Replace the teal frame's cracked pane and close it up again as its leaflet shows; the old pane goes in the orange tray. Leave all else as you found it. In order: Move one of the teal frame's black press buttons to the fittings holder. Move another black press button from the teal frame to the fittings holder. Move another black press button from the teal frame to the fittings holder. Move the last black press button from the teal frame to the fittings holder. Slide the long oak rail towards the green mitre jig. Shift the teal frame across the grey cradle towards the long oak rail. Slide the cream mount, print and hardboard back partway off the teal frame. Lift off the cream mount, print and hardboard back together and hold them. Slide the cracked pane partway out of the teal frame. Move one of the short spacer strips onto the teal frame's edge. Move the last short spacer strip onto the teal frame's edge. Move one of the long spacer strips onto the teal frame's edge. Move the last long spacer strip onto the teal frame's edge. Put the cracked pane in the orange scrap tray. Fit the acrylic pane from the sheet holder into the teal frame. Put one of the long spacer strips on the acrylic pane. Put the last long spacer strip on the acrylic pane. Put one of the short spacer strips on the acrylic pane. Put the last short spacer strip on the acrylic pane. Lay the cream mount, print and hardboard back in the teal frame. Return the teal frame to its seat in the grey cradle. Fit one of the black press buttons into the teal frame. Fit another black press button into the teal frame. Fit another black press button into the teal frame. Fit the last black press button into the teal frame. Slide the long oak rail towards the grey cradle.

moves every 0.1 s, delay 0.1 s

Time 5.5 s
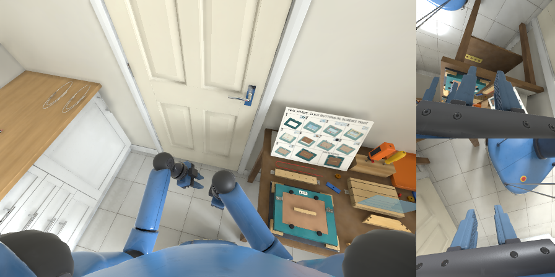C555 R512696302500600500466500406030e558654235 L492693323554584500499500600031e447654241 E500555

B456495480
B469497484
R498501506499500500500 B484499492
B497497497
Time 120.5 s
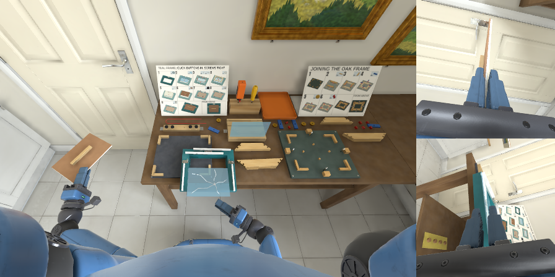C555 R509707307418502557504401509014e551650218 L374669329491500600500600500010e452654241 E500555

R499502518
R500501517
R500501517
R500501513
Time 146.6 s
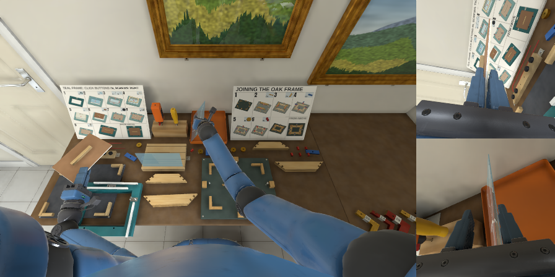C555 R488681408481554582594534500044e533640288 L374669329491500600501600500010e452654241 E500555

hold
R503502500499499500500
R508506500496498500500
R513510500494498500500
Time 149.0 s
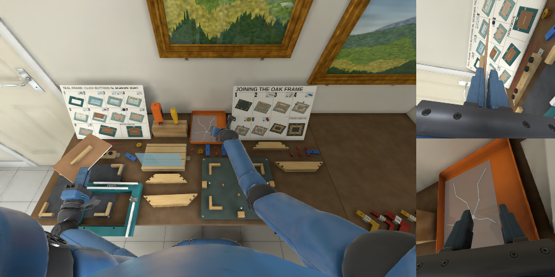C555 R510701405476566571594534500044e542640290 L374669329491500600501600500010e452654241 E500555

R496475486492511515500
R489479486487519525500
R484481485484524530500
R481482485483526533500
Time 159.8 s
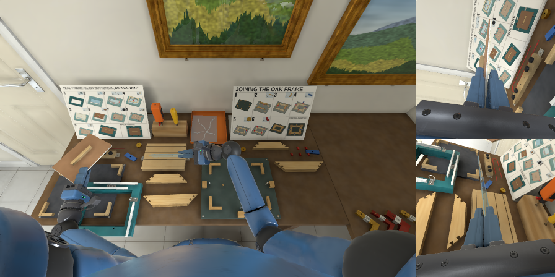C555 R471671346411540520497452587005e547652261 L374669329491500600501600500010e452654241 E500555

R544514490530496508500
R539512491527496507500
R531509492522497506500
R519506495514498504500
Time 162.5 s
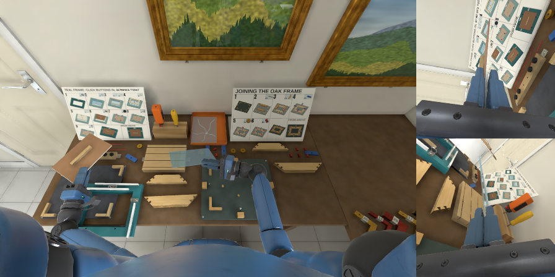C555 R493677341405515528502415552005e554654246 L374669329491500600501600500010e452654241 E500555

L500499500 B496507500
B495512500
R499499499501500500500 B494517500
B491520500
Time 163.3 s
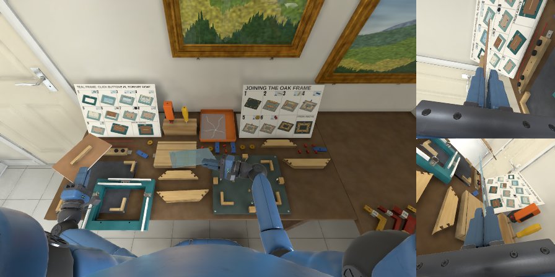C555 R493677341405514528502414552005e553654246 L374669329491500600501600500010e451654241 E500555

B484537500
B483540500
R499499499 B482542500
B481543500
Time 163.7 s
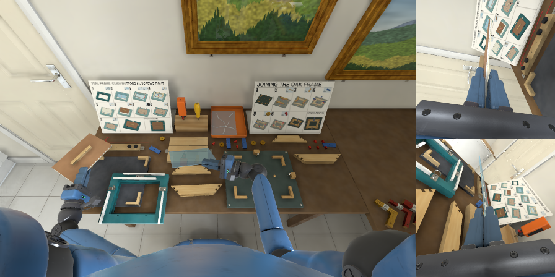C555 R493677341405514528502414552005e554654246 L374669329491500600501600500010e452654240 E500555

B481545500
B481545500
B480546500
B480546500
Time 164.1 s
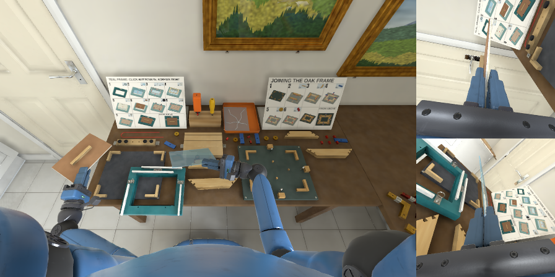C555 R493677341405515528502414552005e556654248 L374669329491500600501600500010e454654242 E500555

B480547500
B480546500
B480545500
B481543500
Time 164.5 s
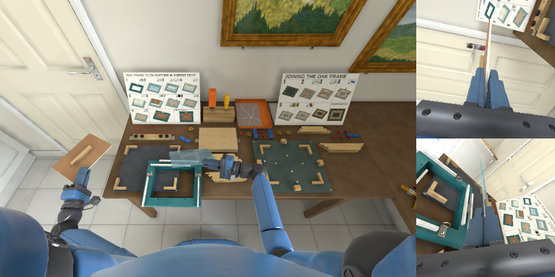C555 R494677341405515528502414552005e554654247 L374669329491500600501600500010e452654241 E500555

B482541500
B484539500
B485537500
B485534500
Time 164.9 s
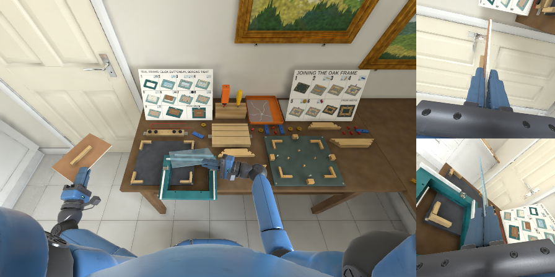C555 R493677341405515528502414552005e554654247 L374669329491500600501600500010e452654241 E500555

B486530500
B488527500
B490524500
B492520500
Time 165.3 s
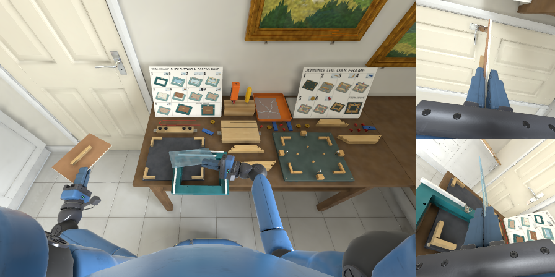C555 R494677341405515528502414552005e554654247 L374669329491500600501600500010e452654241 E500555

B493516500
B495511500
B497507500
hold
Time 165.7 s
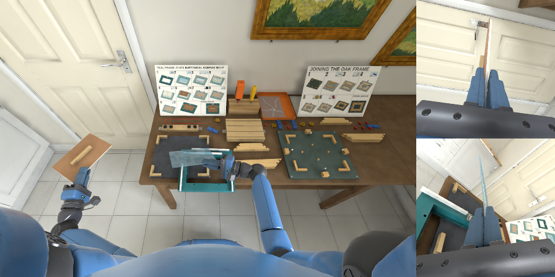C555 R494677341405515528502414552005e554654247 L374669329491500600501600500010e452654241 E500555

hold
hold
hold
hold
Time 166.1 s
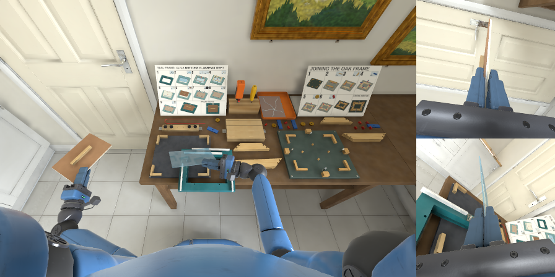C555 R493677341405514528502415552005e553654246 L374669329491500600501600500010e451654240 E500555

hold
L500500499500500500500
hold
hold
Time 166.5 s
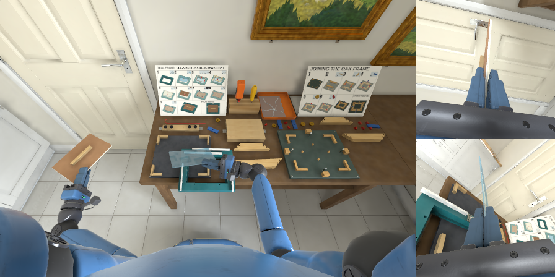C555 R493677341405515528502414552005e554654246 L374669329491501600501600499010e452654241 E500555

hold
L500499500
hold
hold
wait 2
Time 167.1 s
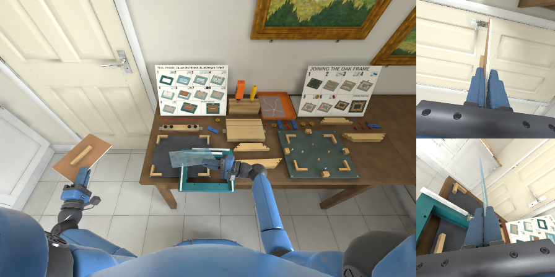C555 R493677341405515528502414552005e554654246 L374669329491501600501600499010e452654241 E500555

hold
R506508489506503499500
R513516477512507498500
R517521468515510498500
R519524464518511498500
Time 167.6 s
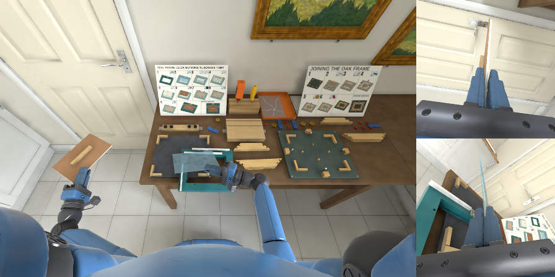C555 R498683332408512538504408538005e554653233 L374669329491501600501600499010e452654240 E500555

R520525463519511497500
R519524467517511497500
R514522475513508498500
R508520485509505499500
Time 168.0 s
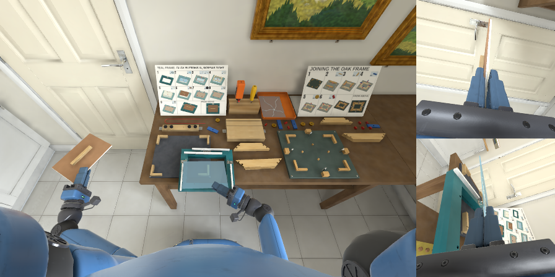C555 R506694319416503554504401513005e553650219 L374669329491501600501600499010e452654241 E500555

R503520493
R501519498501501499500
R500511500
hold
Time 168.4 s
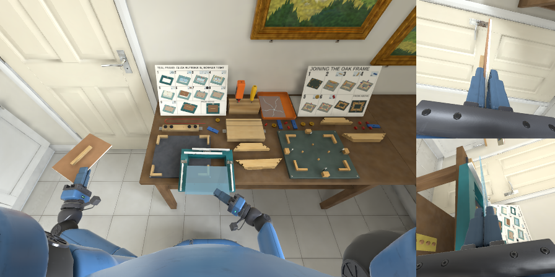C555 R507702317418502557504400509005e553651220 L374669329491501600501600499010e452654240 E500555

hold
hold
hold
hold
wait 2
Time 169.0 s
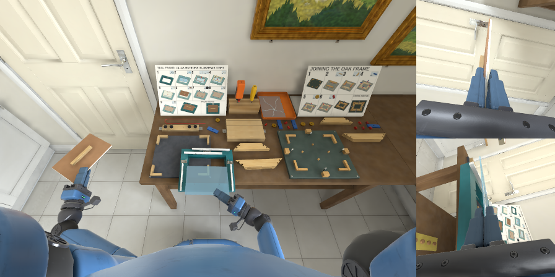C555 R507701317417502556503400509005e553651220 L374669329491501600501600499010e452654241 E500555

hold
hold
hold
L500499500
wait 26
R500501499501500499500
R500503499501500497500
R501503499501500496500
R501503499501500496500
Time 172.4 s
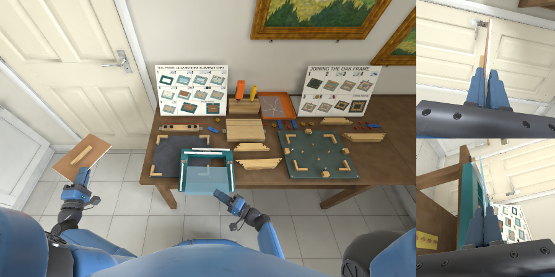C555 R507702316418505556500400508005e553651220 L374669329491501600501600499010e452654241 E500555

R500505500501500497500
R499506500
R498504500
R498502500500500501500
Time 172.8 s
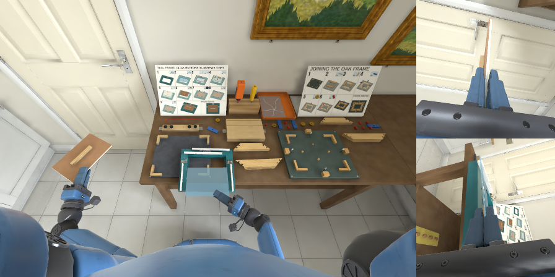C555 R507705316418507557497400507005e553651221 L374669329491501600501600499010e452654241 E500555

R499503500500500502500
R499504500500500503500
R500504500
R500503499500500502500
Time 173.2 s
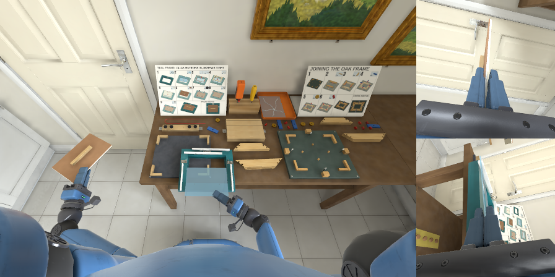C555 R506706316418504557500400508005e553651223 L374669329491501600501600499010e452654241 E500555

R500502500
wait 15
R500499500500500500540
R500499500500500500540
R500500500500500500540
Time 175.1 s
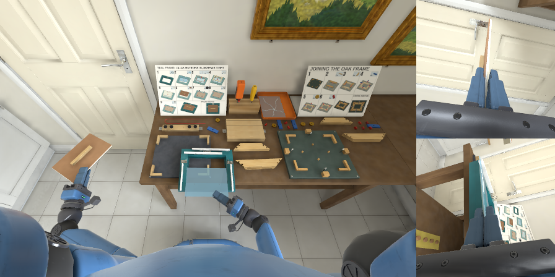C555 R506707316418503557501400508005e553652224 L374669329491501600501600499010e452654241 E500555

R500500500500500500540
R500500500500500500540
R500500500500500500540
R500500500500500500531
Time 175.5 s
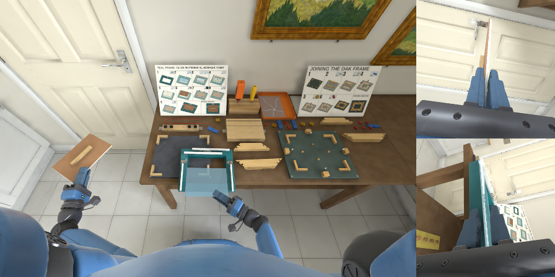C555 R506707317418503557501400508034e553652224 L374669329491501600501600499010e452654241 E500555

hold
hold
hold
hold
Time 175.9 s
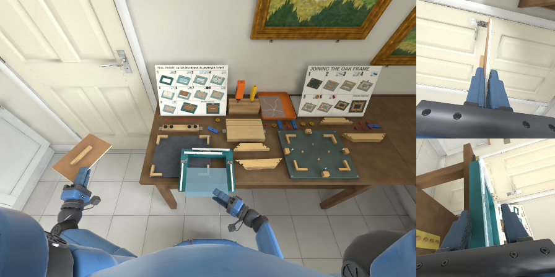C555 R506707317418503557501400508050e553652224 L374669329491501600501600499010e452654241 E500555

hold
R500499495
R500498486
R500497480
R500497479
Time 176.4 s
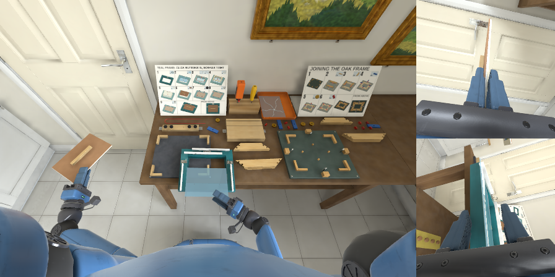C555 R506707312418503557501400508050e553650219 L374669329491501600501600499010e452654240 E500555

R493494484499497495500
R483490494495493485500
R478487501493490478500
R478486504493490477500
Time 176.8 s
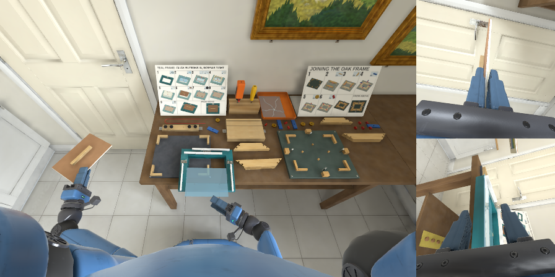C555 R501703308415519550485402512050e558648211 L374669329491501600501600499010e452654241 E500555

R479485506493491478500
R481486507493490478500
R483488508492490476500
R488491513492490474500
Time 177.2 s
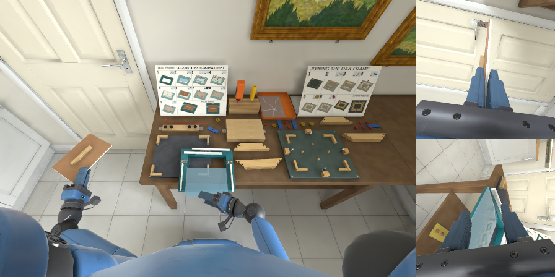C555 R492697310421552533450415517050e563650219 L374669329491501600501600499010e452654241 E500555

R494494518491489473500
R500497522490488472500
R506500526491488471500
R512502529491488471500
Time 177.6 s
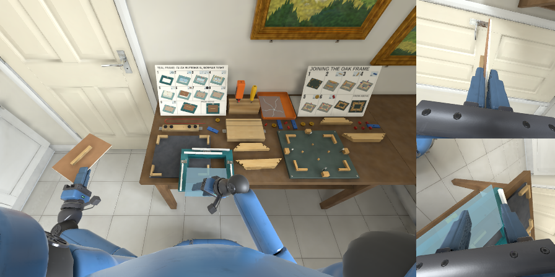C555 R489694317442580516421440515050e558653236 L374669329491501600501600499010e452654241 E500555

R516503530490489472500
R517503530490489473500
R516505527491489475500
R511509517495493483500
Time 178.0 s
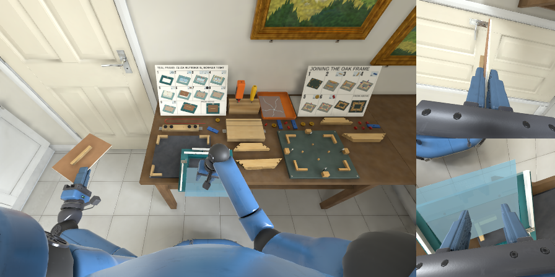C555 R495696330480598497402480505050e544651263 L374669329491501600501600499010e452654241 E500555

R505512508498497493500
R502508502499499498500
hold
hold
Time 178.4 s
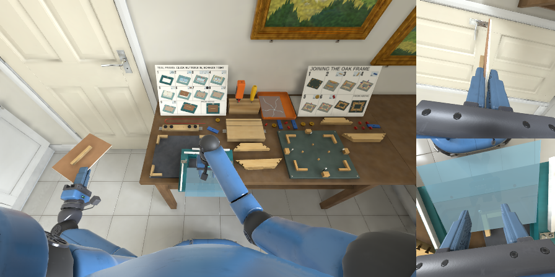C555 R498699336496599490400496499050e539648271 L374669329491501600501600499010e452654241 E500555

hold
hold
hold
hold
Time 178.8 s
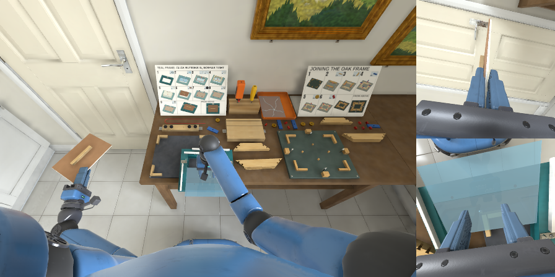C555 R498700335496599491400496499050e539648271 L374669329491501600501600499010e452654241 E500555

hold
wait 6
R500511498
R500521497
R500518498
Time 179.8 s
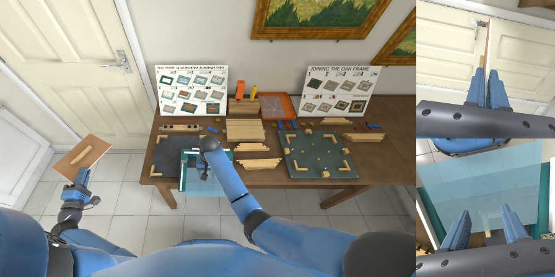C555 R498703335496599490400496499050e539649271 L374669329491501600501600499010e452654241 E500555

R499511499
R499508499
R500506499
R500503500501499500500
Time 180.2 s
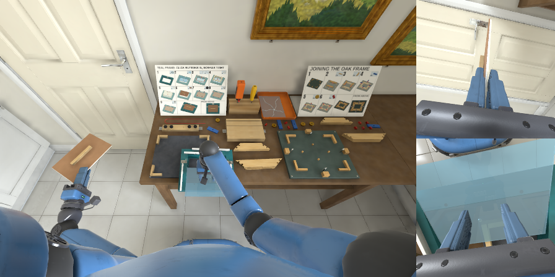C555 R498708334496599490400496499050e539649270 L374669329491501600501600499010e452654241 E500555

R500502500502500500500
R500502500503500500500
R501502500503500500500
R501502500503500500500
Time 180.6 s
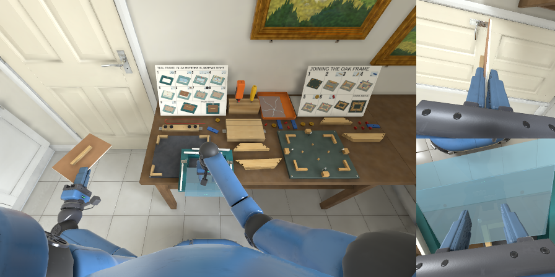C555 R498708335496600494400496499050e540649269 L374669329491501600501600499010e452654241 E500555

R500502500503500500500
R500502500503500500500
R500502500503500500500
R500502500503500500500
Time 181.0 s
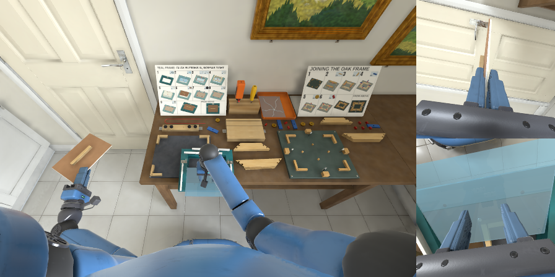C555 R498708335496600498400496499050e540650267 L374669329491501600501600499010e452654241 E500555

R501502500502500500500
R501502500502500500500
R500502501503500500500
R500502502503500500500
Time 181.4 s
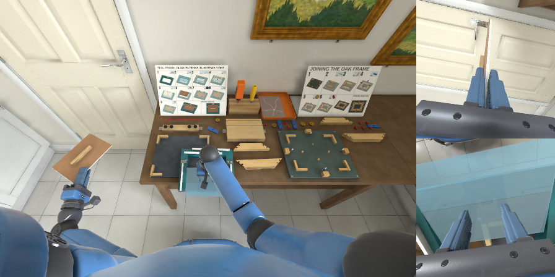C555 R498708335496600501400496499050e541651265 L374669329491501600501600499010e452654241 E500555

R500502503502500500500
R500503507
R501503511
R501503512
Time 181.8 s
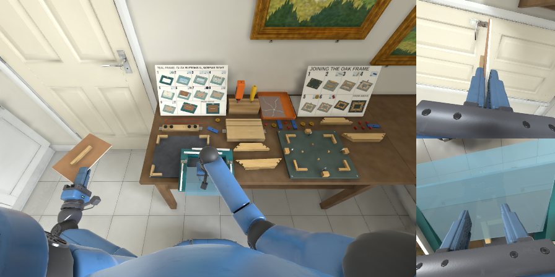C555 R498708337496600504400496498050e541650267 L374669329491501600501600499010e452654241 E500555

R500503511
R500503511
R500503512
R500503512
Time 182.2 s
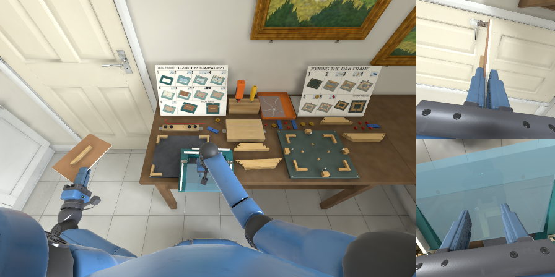C555 R498709342496600503400496498050e539649271 L374669329491501600501600499010e452654241 E500555

R500503512
R500503512
R500503512
R500503511
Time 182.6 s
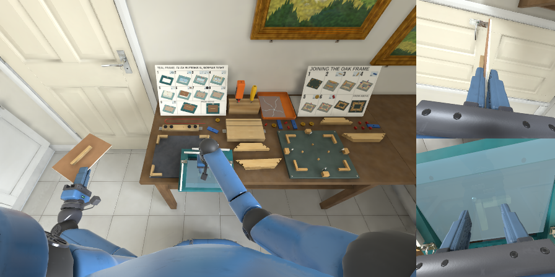C555 R498709347496600503400496498050e537647275 L374669329491501600501600499010e452654241 E500555

R500503511
R500503512
R500502512
R500499509
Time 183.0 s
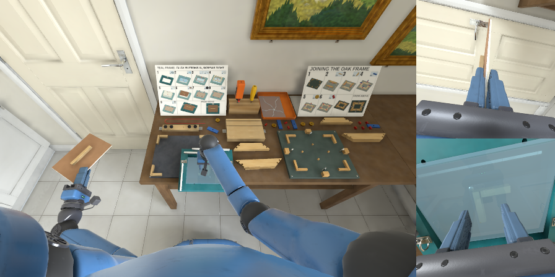C555 R498709352496600503400496498050e536645279 L374669329491501600501600499010e452654241 E500555

R501492505
R501481502
R501474501
R502472507
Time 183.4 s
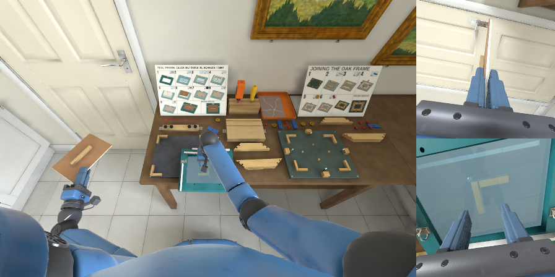C555 R498705353496600504400496498050e536645279 L374669329491501600501600499010e452654240 E500555

R501473516
R500476522
R501481521
R501489513
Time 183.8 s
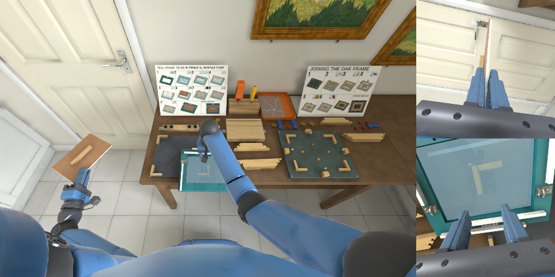C555 R498693361496600504400496499050e534640287 L374669329491501600501600499010e452654241 E500555

hold
hold
R500499499
hold
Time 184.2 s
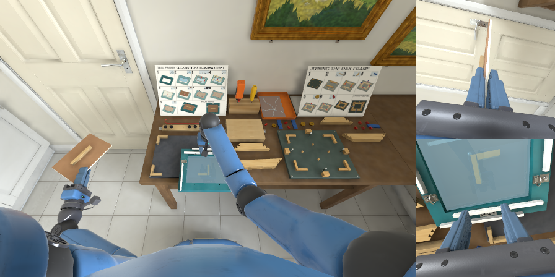C555 R498691363496600504400496499050e534640288 L374669329491501600501600499010e452654241 E500555

hold
hold
hold
hold
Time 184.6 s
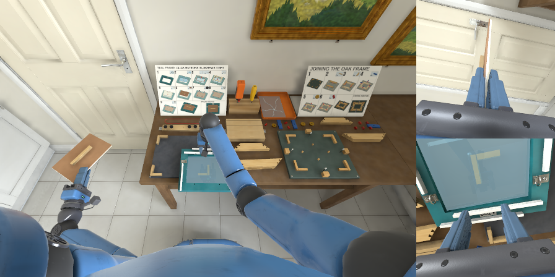C555 R498691363496600504400496499050e534640288 L374669329491501600501600499010e452654241 E500555

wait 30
R500500500500502500463
R502502502500513500500
R503504504500524501500
R503505504499528502500
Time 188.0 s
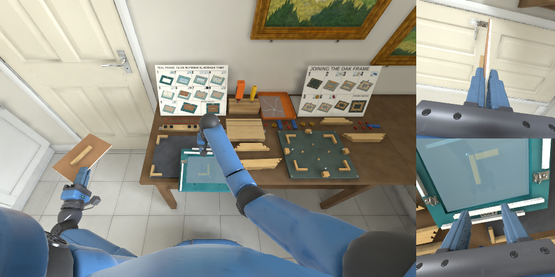C555 R499691363496600504400496507050e534640288 L374669329491501600501600499010e452654241 E500555

R503505503499529502500
R503505504499529501500
R503505503499529501500
R503504503499529501500
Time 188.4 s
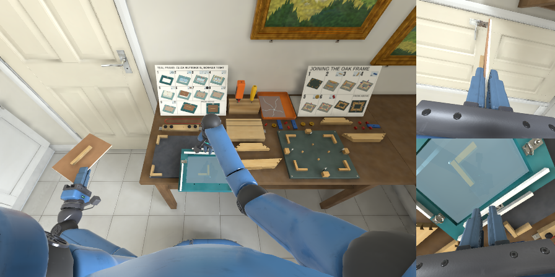C555 R500694365496600504413494550013e534639289 L374669329491501600501600499010e452654241 E500555

R503505504499528501500
R503505505499528501500
R504504504499529502500
R504504504499529502500
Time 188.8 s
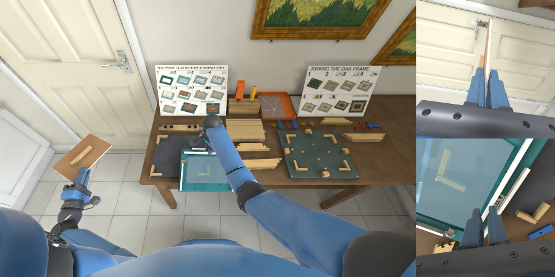C555 R501696367496600504443495582013e534638291 L374669329491501600501600499010e452654241 E500555

R503505504499529501500
R503505504499529501500
R503505503499526501500
R501502502500516501500
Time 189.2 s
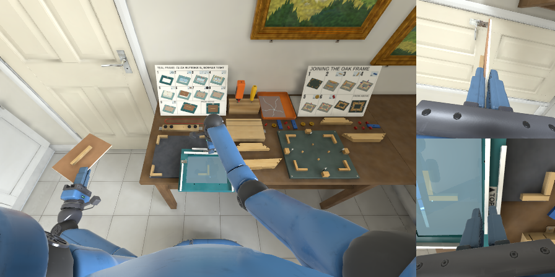C555 R503698369496600504485496599013e535638292 L374669329491501600501600499010e452654241 E500555

hold
hold
hold
hold
